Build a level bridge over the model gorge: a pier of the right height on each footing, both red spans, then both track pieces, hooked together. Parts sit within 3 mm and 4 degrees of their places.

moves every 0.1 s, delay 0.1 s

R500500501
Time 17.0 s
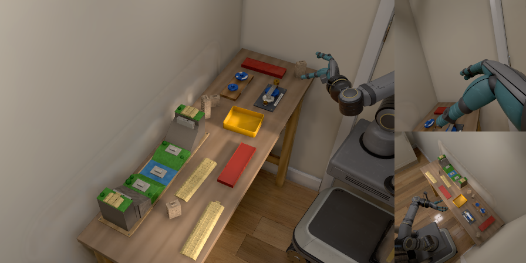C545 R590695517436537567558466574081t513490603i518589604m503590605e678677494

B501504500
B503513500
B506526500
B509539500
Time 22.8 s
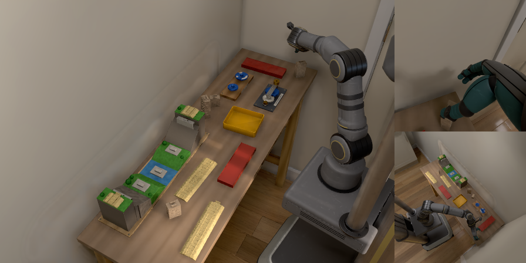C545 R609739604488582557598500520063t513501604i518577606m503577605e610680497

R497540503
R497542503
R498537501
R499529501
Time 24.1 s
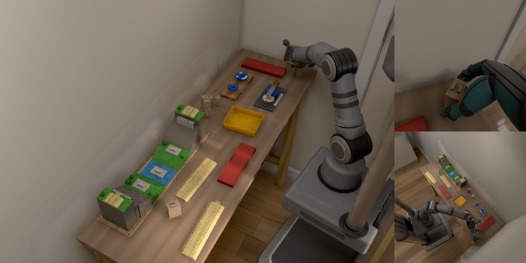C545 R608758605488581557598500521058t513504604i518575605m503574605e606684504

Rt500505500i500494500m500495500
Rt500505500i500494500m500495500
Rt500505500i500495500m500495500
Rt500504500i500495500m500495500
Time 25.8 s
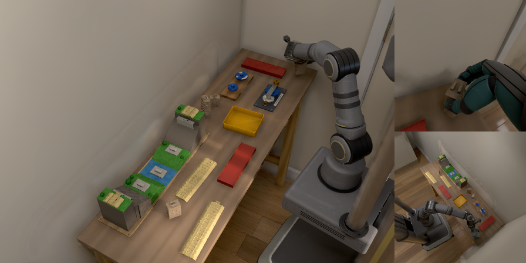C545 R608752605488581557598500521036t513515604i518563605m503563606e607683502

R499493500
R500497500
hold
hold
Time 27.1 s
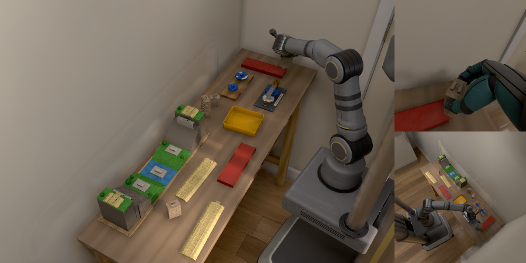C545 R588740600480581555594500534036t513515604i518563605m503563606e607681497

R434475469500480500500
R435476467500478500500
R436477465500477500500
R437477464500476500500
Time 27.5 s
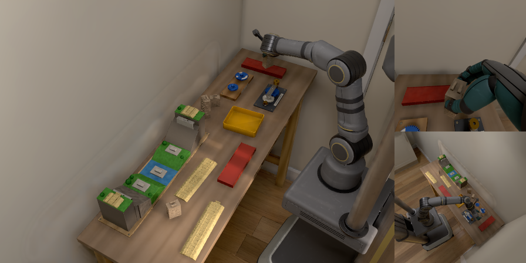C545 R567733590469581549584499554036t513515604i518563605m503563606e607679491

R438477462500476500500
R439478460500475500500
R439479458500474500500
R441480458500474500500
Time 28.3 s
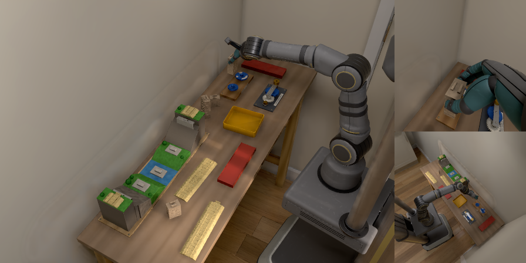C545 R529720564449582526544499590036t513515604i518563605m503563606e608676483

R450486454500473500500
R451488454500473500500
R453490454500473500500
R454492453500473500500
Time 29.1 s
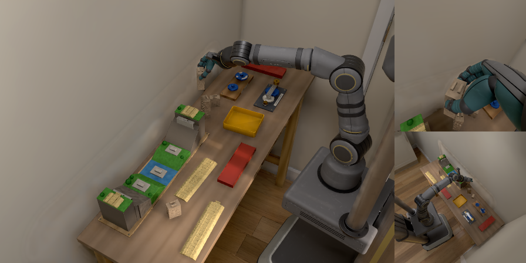C545 R499714534443582494488499599036t513515604i518563605m503563606e605677482

R463505451499473500500
R465509451499473500500
R467513452500473500500e488508517
R470518452500473500500e488510523
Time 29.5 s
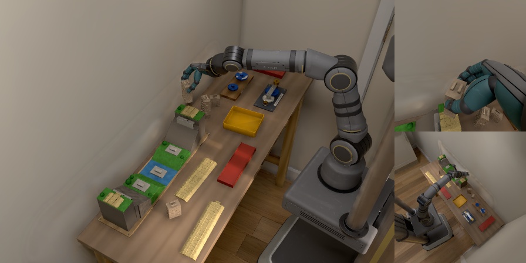C545 R488716518448582478460499592036t513515604i518563605m503563606e601678485

R473523454500473501500e488513529
R477528456499473501500e487516532
R481534460499473501500e486520536
R484539464499473501500e485525540
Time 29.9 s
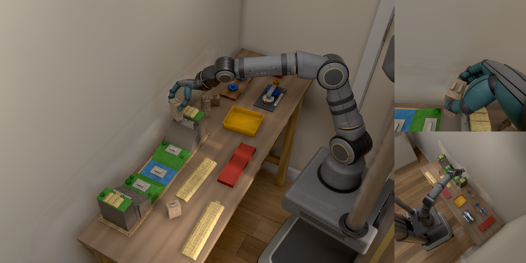C545 R480724503456583464436499577036t513515604i518563605m503563606e597682492

R488543471499474501500e485530543
R492544478499476501500
R495541486500482500500
R498534492500488500500
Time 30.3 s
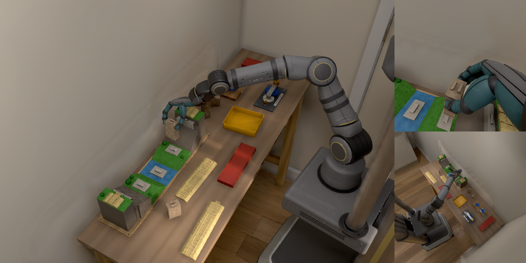C545 R476737494467582453417499556036t513515604i518563605m503563606e593690504

R499523496
hold
hold
hold
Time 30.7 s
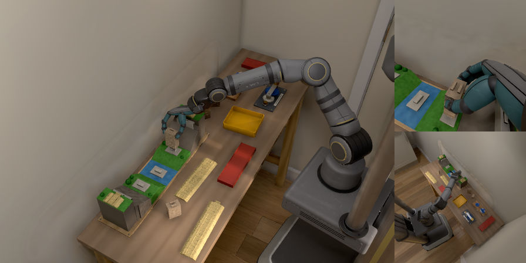C545 R476745492471582451413499550036t513515604i518563605m503563606e590695509

R501500500
hold
R501500500
R501504500
R501508500499499500500
R501510500
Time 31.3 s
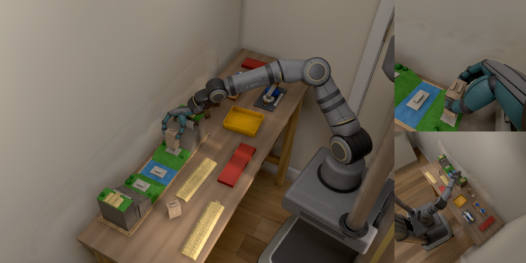C545 R476745492471582451413499550036t513515604i518563605m503563606e590695509

R501510501
R501508501
R501507501
R500506501
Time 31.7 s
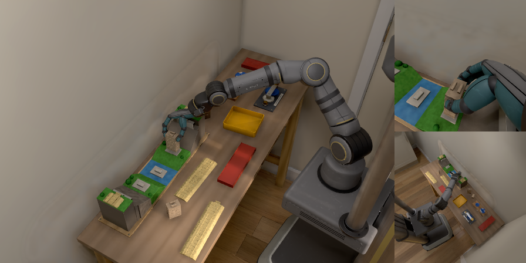C545 R476748492472582450413500549036t513515604i518563605m503563606e590696511

R500505500
R500503500
hold
hold
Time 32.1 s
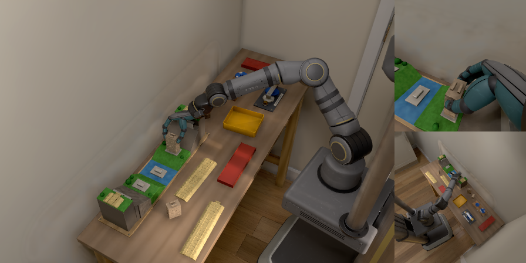C545 R476750492472582450413500549036t513515604i518563605m503563606e590697511

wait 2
Rt501506499i499496499m500497499
Rt499500500i500499500m500499500
Rt500499500i500501500m500501500
Rt500499500i500502500m500502500
Rt500498500i500502500m500503500
Rt500497500i500503500m500503500
Rt500492500i500508500m500508500
Rt500490500i500511500m500511500
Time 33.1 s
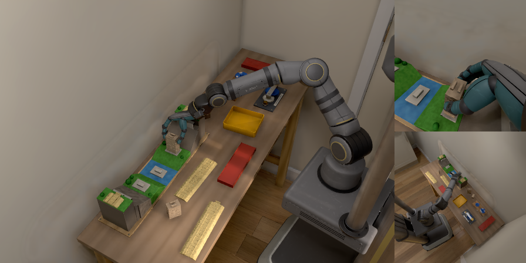C545 R476750492472582450413500549043t513511604i518567605m503567606e590697511

hold
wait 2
Ri500501500
R500496501
R500488501
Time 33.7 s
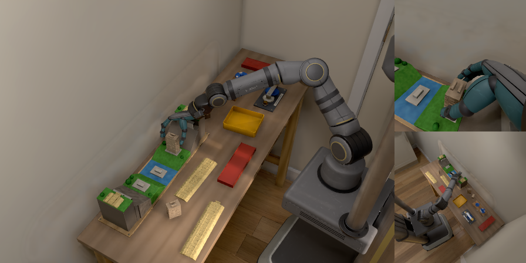C545 R476750492472582450413500549062t513502604i518577605m503577606e590697511

R501479501
R502469501500501501500
R511465506500505500500e516481490
R525464515500511500500e531473487
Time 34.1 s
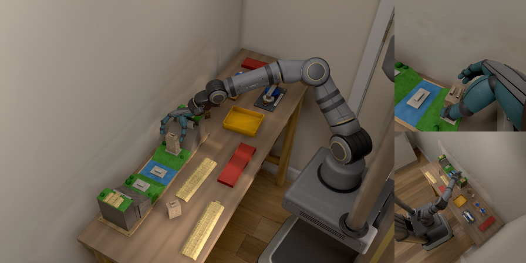C545 R476745492471582450413500549063t513502604i518577605m503577606e591696511

R539468525500516500500e543468485
R547476536499519500500e551471486
R550485544499520500500e550475486
R548492550499521500500e546480485
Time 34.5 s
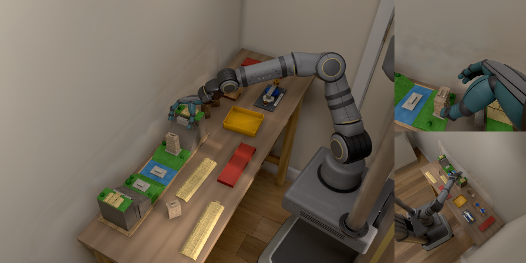C545 R485735498464582455421499561063t513502604i518577605m503577606e602687507

R544497555499521500500e539486488
R539501558500521500500e531491490
R533505562500521500500e521494491
R527508564500521500500e511496492
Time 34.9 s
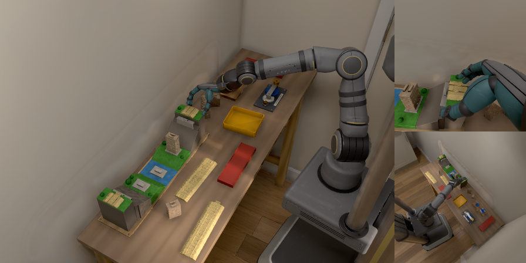C545 R499733515454581463436500577063t513502604i518577605m503577606e615682503

R520512564499521500500e500497495
R512518561499520500500e490500499
R505521551500516500500e485502503
R500522537500510500500e484504505
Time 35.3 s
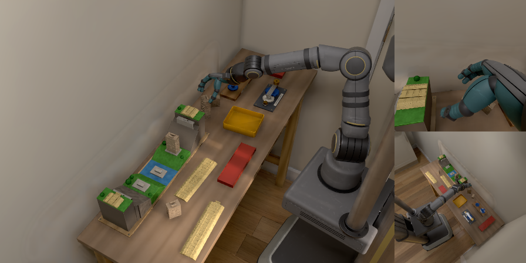C545 R506736534447581473455500589063t513502604i518577605m503577606e617681501

R499518523e488504505
Re493503503
hold
R500502502
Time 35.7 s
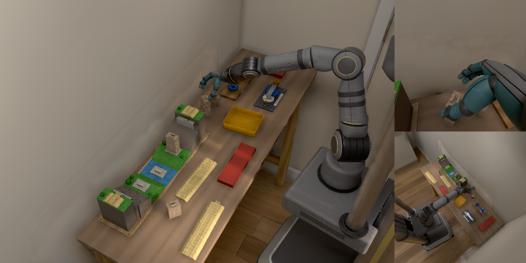C545 R506742544445580477463500593063t513502604i518577605m503577606e613682503

hold
hold
hold
R500505501501501500500t500506500i500494500m500495500
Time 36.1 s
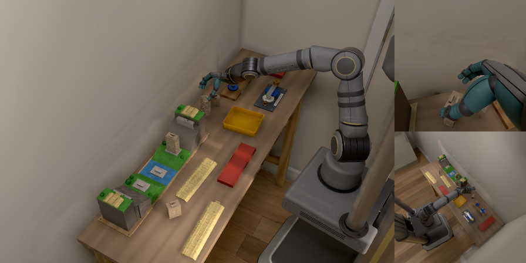C545 R506743544445581478463500593063t513502604i518577605m503577606e612683503

R500510501
R500519501t499506500i500495500m500495500
R500524501t499505500i500495500m500495500
R500525500t500505500i500495500m500495500
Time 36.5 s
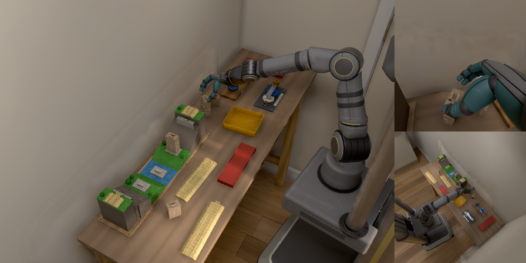C545 R505746544445581479464499593051t513508604i518571605m503572606e611682502

R500521500t500504500i500495500m500495500
R500514500t500504500i500495500m500494500
Rt500504500i500495500m500494499
Rt500504500i500495500m500494499
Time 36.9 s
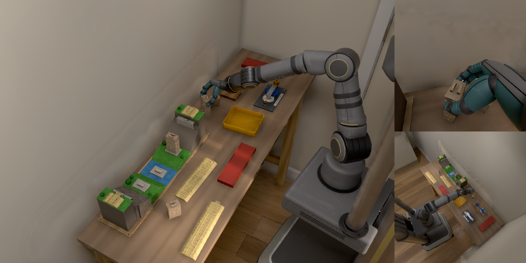C545 R505753544445581479464500593040t513513604i518565605m503565606e608683502

Rt500499500i499500500m500497500
Rt500504500i500498500m500499500
R500499500t500510498i500495499m500499499
R500493501t500514498i500493499m500497499
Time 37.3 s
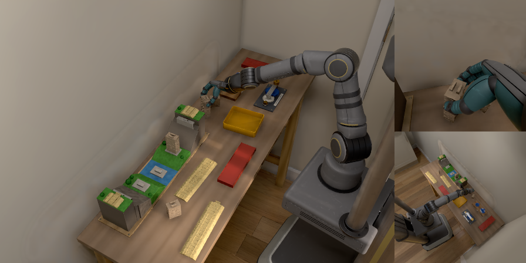C545 R505753544445581479464499593038t513513605i518563605m504563605e607683502

R500485501t500512498
R500478501t501512498i500491498m500494499
R500476500
R500481500
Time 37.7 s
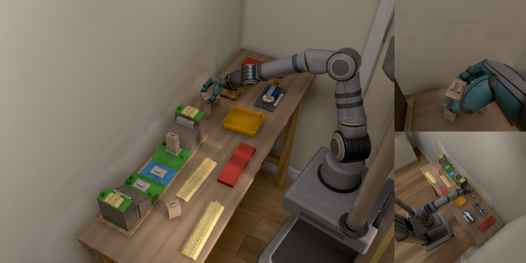C545 R505749544445581479464499593036t512515604i518562605m503563605e609683502

hold
hold
hold
hold
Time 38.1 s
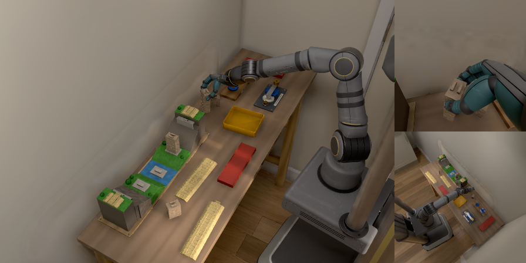C545 R505745544445581479464499593035t513514604i518562605m503562605e611682502

hold
R500491500500499500500
R499481499500497500500
R497465496500494500500
R494452491500492500500
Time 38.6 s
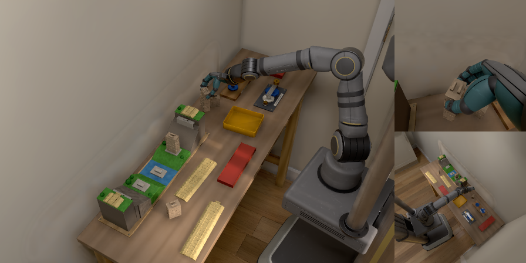C545 R505742544445581478462499593035t513514604i518562605m503562605e612683503

R489443482500490500500
R484440473500488499500
R478444462500487499500
R474450455500487500500e486502500
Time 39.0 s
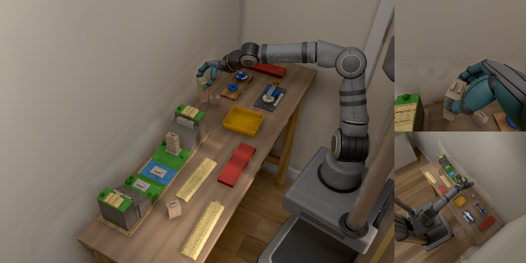C545 R502726538448581473453499588035t513514604i518562605m503562605e615684506

R470460447499487500500e479501496
R467468443500488500500
R465478439500488500500
R463486437500488500500
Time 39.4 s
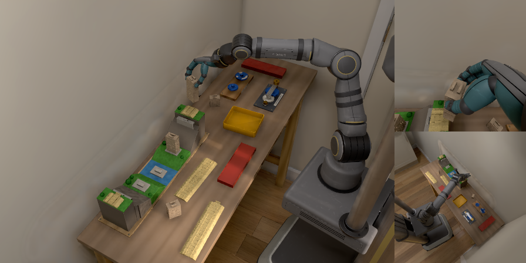C545 R493713522453582466441500581035t513514604i518562605m503562605e610684505

R463495436500487500500
R463503436500487500500
R464511437500487500500
R465518438500488500500
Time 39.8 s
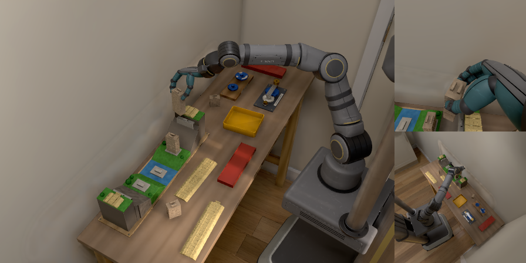C545 R481712502458582460431500572035t513514604i518562605m503562605e599687504

R466527441500488500500
R468535444500488500500
R471544450500487500500
R475551456500487500500
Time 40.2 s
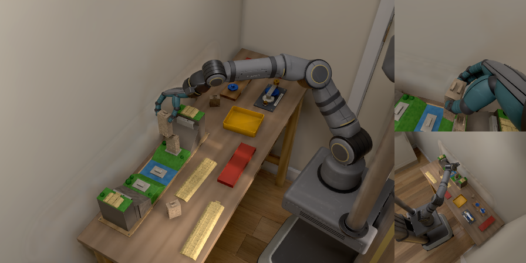C545 R471720484464582455422500563035t513514604i518562605m503562605e588692502

R480557466500488500500e475521498
R486558474500489500500
R491551484500492500500t502513498m500496499
R496540492
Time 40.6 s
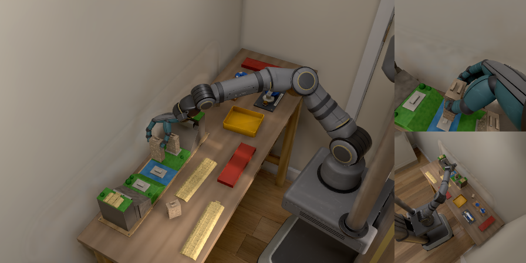C545 R464737473471582451415500552035t513514604i518562605m503562605e579698501

R499525497
hold
R501505500
hold
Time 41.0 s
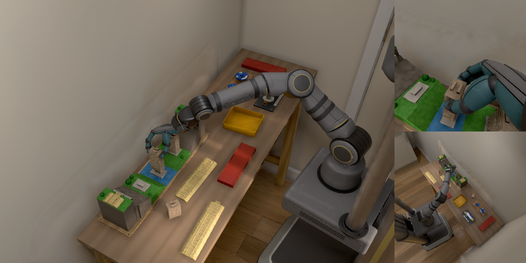C545 R464746471472582450413500550036t513514604i518562605m503562605e577701502

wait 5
R501498502
hold
hold
hold
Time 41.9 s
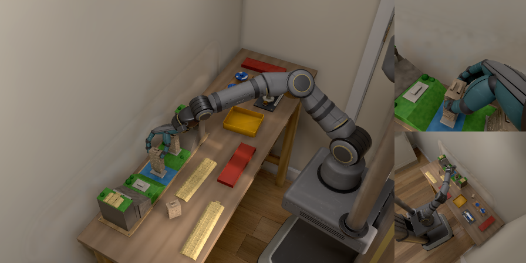C545 R464746471472582450413500550036t513514604i518562605m503562605e577701502

hold
R500502500500499501500
R500505500500498501500
R500507500
R500508501
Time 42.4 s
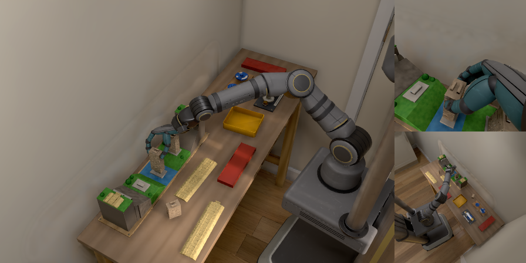C545 R464746471472582450413500549036t513514604i518562605m503562605e577701502

R501507501
R501507501
R501506501
R501505501
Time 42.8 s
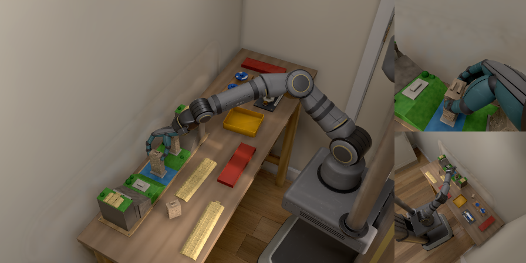C545 R464749471472582450412500548036t513514604i518562605m503562605e577702503

hold
R500501500
Rt500513498i499493499
hold
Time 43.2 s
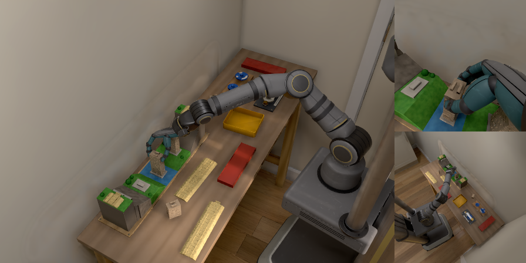C545 R464750471472582450412500548036t513514604i518562605m503562605e577702503

hold
Rt500510498i500494499m500497499
Rt500503500i500498500m500499500
Rt500499500i500501500m500501500
Rt500499500i500501500m500501500
Rt500498500i500502500m500502500
Rt500498500i500503500m500503500
Rt500495500i500506500m500507500
Rt500490500i500511500m500511500
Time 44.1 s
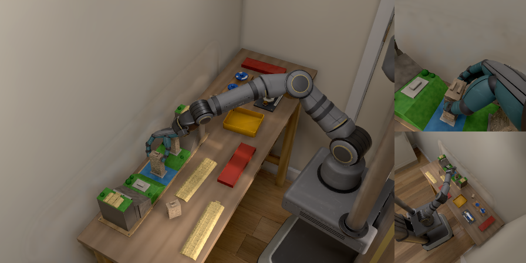C545 R464750471472582450412500548042t513511604i517566605m503566605e576702503

Ri500510500m500510500
hold
hold
hold
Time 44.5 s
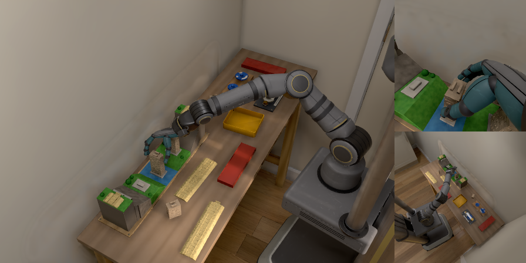C545 R464750471472582450412500548062t513502604i517576605m503577605e576703503

R501498501
R501492501
R501484501
R501475500500499500500
R501470498500496500500
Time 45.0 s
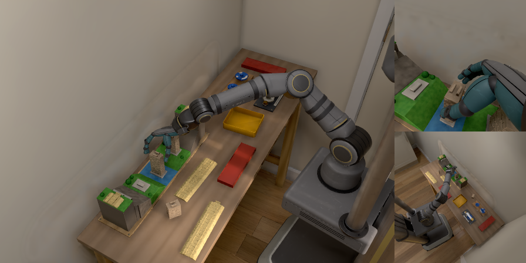C545 R464748471472582450412500548063t513501604i517576605m503577605e577702503

R504472489500491500500
R507478480500484500500
R510486471499479501500
R512492466499477501500
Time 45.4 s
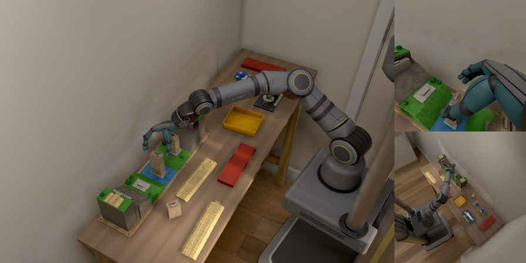C545 R465740468477582448408500539063t513501604i517576605m503577605e577703504

R513497463498476501500
R513500462498475500500
R513503462498475500500
R513505462498475500500
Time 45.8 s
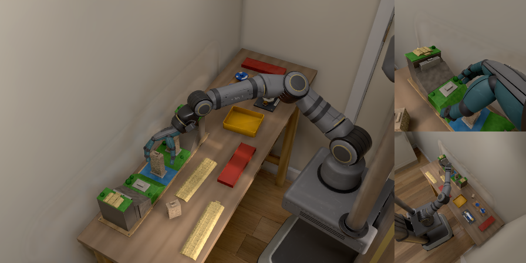C545 R469739456491581442401500514063t513501604i517576605m503577605e574708506

R513507462498475500500
R513508462498475500500
R513511462499475500500
R512513463499475500500
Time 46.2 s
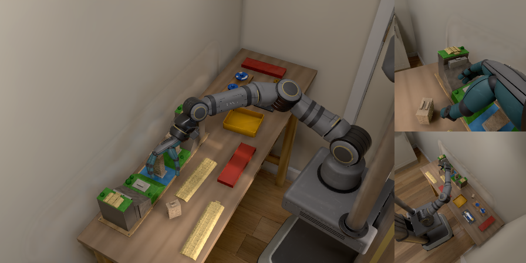C545 R473741444507580441401500488063t513501604i517576605m503577605e569715505

R511516466499476499500
R510518470499478499500
R509520477499484499500
R506520484499491500500
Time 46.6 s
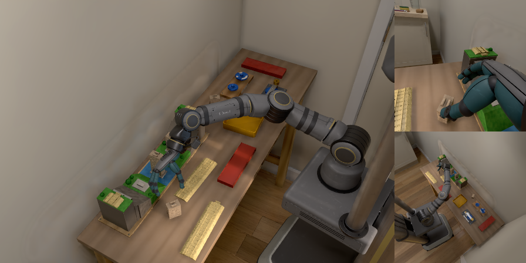C545 R477746433522580444407500463063t513501604i517576605m503577605e563722499

R504515492
R502509496
hold
hold
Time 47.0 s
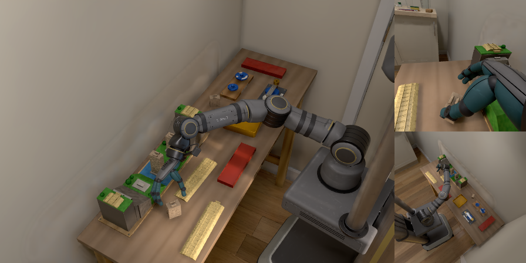C545 R478751430525579445409500459063t513501604i517576605m503577605e562726498

hold
R501499501
hold
Rt500503500i500497500m500497500
R501504501t500505500i500495500m500495500
R501510501t500505500i500495500m500495500
R500519501t500505500i500495500m500495500
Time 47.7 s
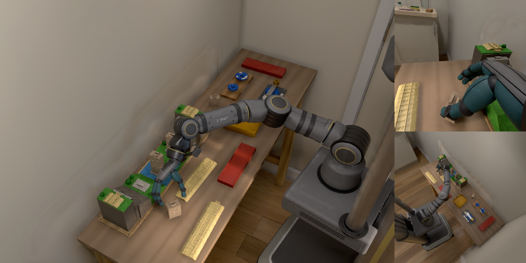C545 R478751430525579445409500459058t513504604i517574605m503574605e562726498

R500525501t500505500i500495500m500495500
R501525501t500505500i500495500m500495500
R501521501t500505500i500495500m500495500
R501513501t500504500i500495500m500495500e501510504
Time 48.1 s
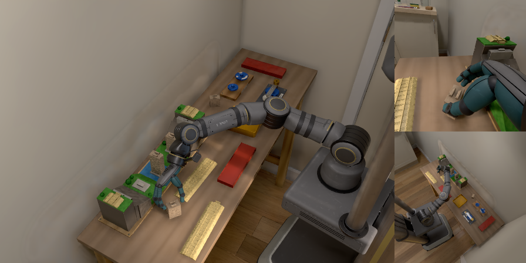C545 R478758430525579445409500458046t513510604i517568605m503568605e562729499

Rt500504500i500495500m500495500
Rt500504500i500495500m500495500
Rt499499500i501500500m500497500
Rt500504499i500498499m500499499
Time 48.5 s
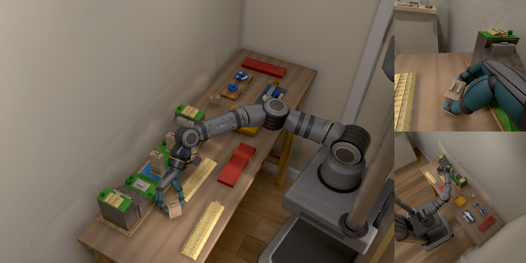C545 R478761430525579445409500459038t513513605i517563605m503563606e562731500

R500499501t500510499i500495499m500498499
R500492501t500514498i500493499m500497499
R500484501
R501478500t501513498i500492499m500495499
R501476500
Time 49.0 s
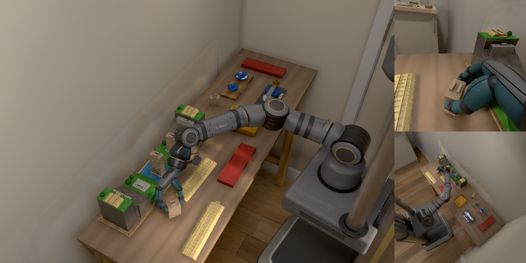C545 R478760430525579445409500459036t513514604i518562605m503563605e562731500

R501481501
hold
hold
hold
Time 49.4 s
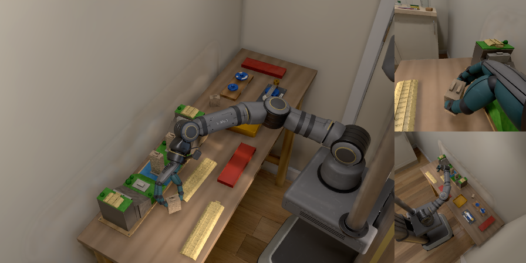C545 R478754430525579445409500459036t513514604i518562605m503562605e562728499

hold
hold
R500494501500503500500
R500489501500507500500
R499481503500512500500
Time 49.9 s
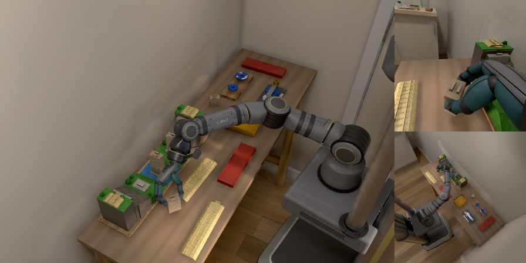C545 R478753430525579445409500459036t513514604i518562605m503562605e562728499

R497474505500516500500
R494469508500520500500
R489467511499522500500
R484470514499524500500
